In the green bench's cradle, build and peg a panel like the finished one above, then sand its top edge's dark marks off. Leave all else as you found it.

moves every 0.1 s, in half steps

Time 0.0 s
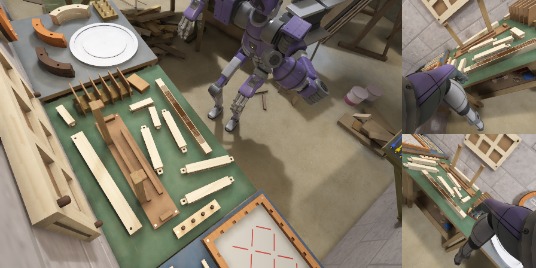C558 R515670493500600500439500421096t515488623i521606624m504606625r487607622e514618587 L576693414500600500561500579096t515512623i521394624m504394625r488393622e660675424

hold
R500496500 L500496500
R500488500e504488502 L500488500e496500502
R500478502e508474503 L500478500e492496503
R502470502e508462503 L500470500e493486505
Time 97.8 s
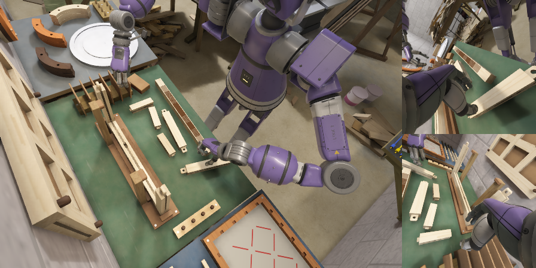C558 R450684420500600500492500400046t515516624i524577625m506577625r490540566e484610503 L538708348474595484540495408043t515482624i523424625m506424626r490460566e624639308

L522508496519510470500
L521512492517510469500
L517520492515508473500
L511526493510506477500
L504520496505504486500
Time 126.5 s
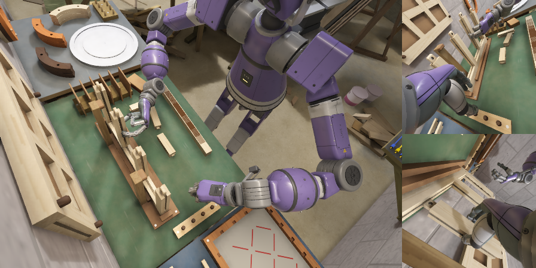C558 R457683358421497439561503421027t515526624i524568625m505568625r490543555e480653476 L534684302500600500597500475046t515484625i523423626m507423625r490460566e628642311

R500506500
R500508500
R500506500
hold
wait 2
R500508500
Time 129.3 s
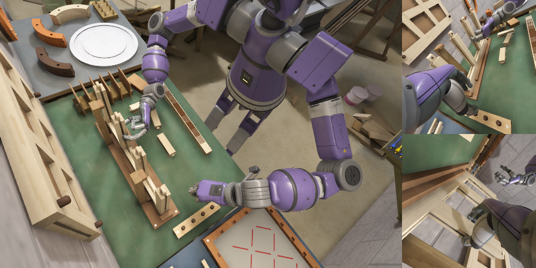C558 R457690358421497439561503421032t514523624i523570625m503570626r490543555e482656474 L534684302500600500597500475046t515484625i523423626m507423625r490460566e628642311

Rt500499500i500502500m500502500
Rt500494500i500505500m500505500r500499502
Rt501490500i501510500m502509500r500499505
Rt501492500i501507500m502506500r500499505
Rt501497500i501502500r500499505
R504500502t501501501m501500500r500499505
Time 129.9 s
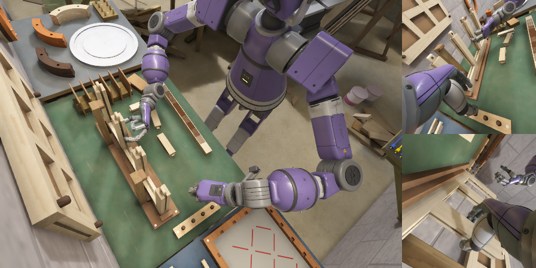C558 R457690358421497439561503421049t514514624i524579625m505578626r490541561e482656474 L534684302500600500597500475046t515484625i523423626m507423625r490460566e628642311

R517502512r500499505
R532502523t500501500
R535502529t500501500
R532500525
R519500514
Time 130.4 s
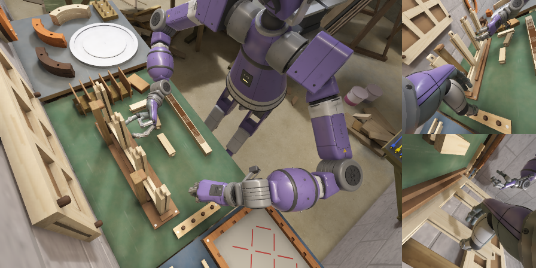C558 R464690364421497439561503421047t515516625i524577626m506578626r490540566e483655479 L534684302500600500597500475046t515484625i523423626m507423625r490460566e628642311

hold
hold
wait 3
Rt500497500i499504501m500495498
Rt500488501i497514501m499479487
Rt500479500i495522500m499471471
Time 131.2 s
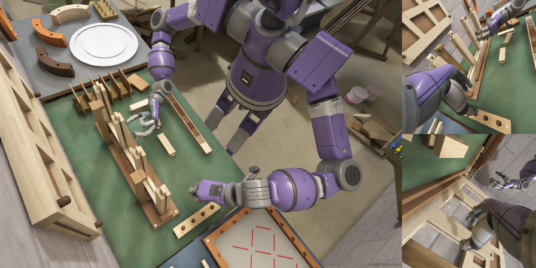C558 R465690364421497439561503421049t515513625i523582627m505570622r490540566e484655480 L534684302500600500597500475046t515484625i523423626m507423625r490460566e628642311

Rt500476498i494523497m500472457
Rt500482498i494515497m501486463
Rm501496479
Rm501499494
Rm500500497
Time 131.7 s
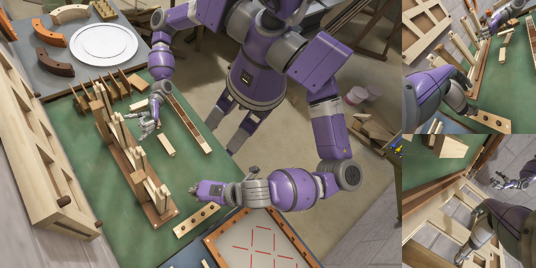C558 R465690364421497439561503421072t515488623i515606624m506544576r490540566e484655480 L534684302500600500597500475046t515484625i523423626m507423625r490460566e628642311

R500502502500502498500t500502501i500497501
R499508508497508488500t500508502i500492502
R497516516494512477500t500511501i499489501
R496520522493516471500t500513501i499488501
R494520524493516469500i500489500
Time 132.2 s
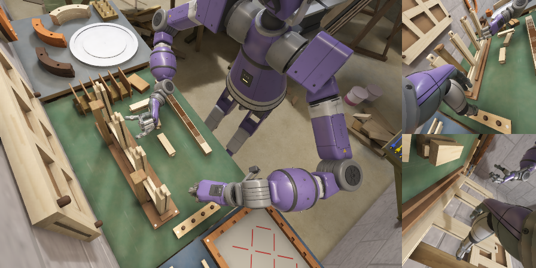C558 R464693368416507446554492416057t515497624i515594625m506544574r490540566e486656481 L534684302500600500597500475046t515484625i523423626m507423625r490460566e628642311

R494518526491516467500i500488500
R492518525491516467500i500489500
R489516527493516467500t500501498i500489500
R487514527495516467500t500507499i500488500
R485512527495516467500t500509500i500488500
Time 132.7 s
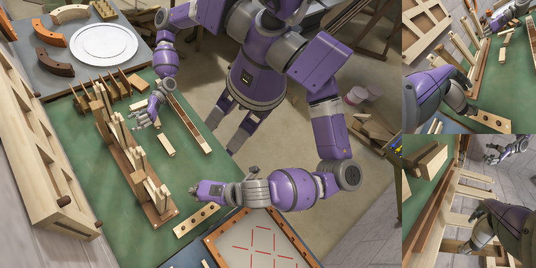C558 R461699375415531457535472411040t515506625i515577626m506544574r490540566e487655484 L534684302500600500597500475046t515484625i523423626m507423625r490460566e628642311

R485508527497516470500t500510500i500487500
R483506529499518468500t500511500i500494500
R481504528503520468500t500510500i500494500
R479500528505520468500t500510500e481470508
R479498530505520470500t500511500e479466508
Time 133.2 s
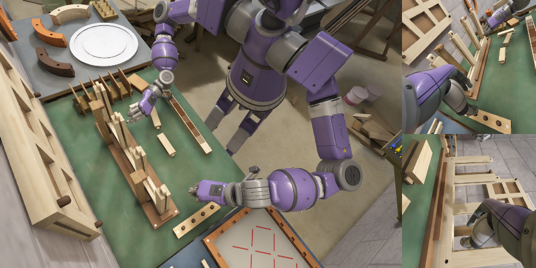C558 R457701383422555472509465407018t515521625i515565626m506544574r490540566e485649488 L534684302500600500597500475046t515484625i523423626m507423625r490460566e628642311

R479498532505522470500t501510498i502489497m500500499r500500499
R477496532505522470500t500502500i500500499m500500501r500500501
R477494534507522471500t500502499i500499499
R479492536507522471500t500500501i499506501m500500501r500500501
R478490540505524470500
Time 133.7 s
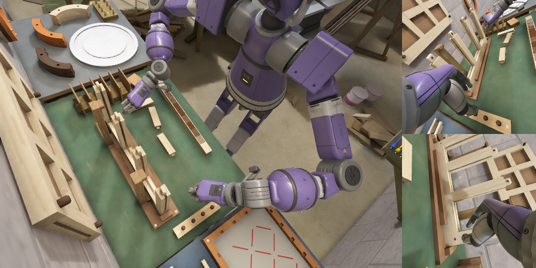C558 R451700393436576490481472406009t515529624i516561624m506544575r490540566e481640490 L534684302500600500597500475046t515484625i523423626m507423625r490460566e628642311

R478488544503526470500t500501500
R480488546501524472500
R483486551498524474500
R485484557496526474500
R486484559496528474500
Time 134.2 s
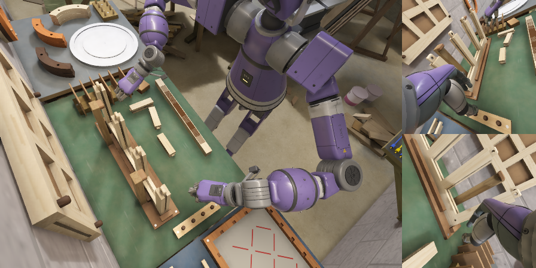C558 R447697407458591502453480414009t516530624i516563625m506544575r490540566e478623495 L534684302500600500597500475046t515484625i523423626m507423625r490460566e628642311

R488484561492528475500
R490484567490528477500
R491484570488528479500
R496488568488528479500
R496492568488528479500
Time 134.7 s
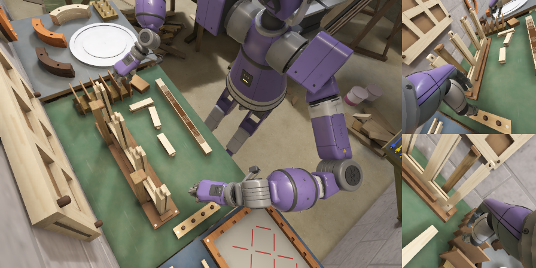C558 R445694425479598501429485431009t515530624i516563625m506544575r490540566e478599496 L534684302500600500597500475046t515484625i523423626m507423625r490460566e628642311

R496498562488528481500
R495512552488526483500
R496524538491520485500
R498520520495512489500
hold
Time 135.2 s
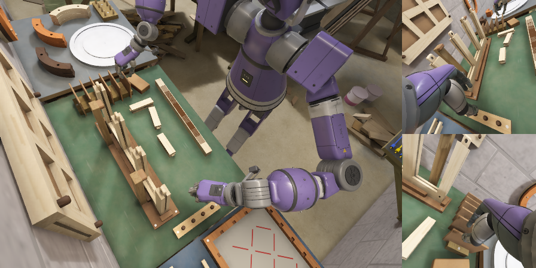C558 R445697437493600495415491448009t515530624i516563625m506544575r490540566e480592498 L534684302500600500597500475046t515484625i523423626m507423625r490460566e628642311

R500500500500500500500
hold
hold
R502516504497500506500
R503534508493498509500
